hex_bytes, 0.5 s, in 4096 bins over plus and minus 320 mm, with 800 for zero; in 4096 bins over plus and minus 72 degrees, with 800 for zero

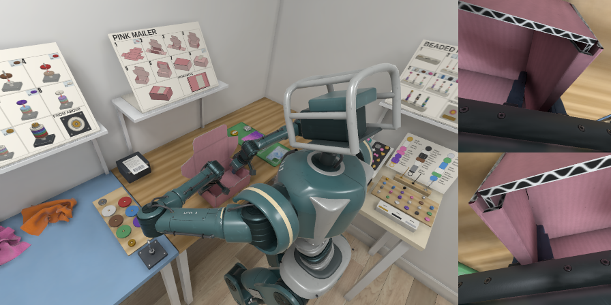R 76 843 847, -25 93 25, -72 0 -70, 9. L -74 830 698, -26 93 27, -71 1 -70, 26. Base. Camera 1663, 3 65 76, 100 -5 0

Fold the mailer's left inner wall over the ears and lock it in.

800800800800800800F5880F8248288087FF803EC4800800800
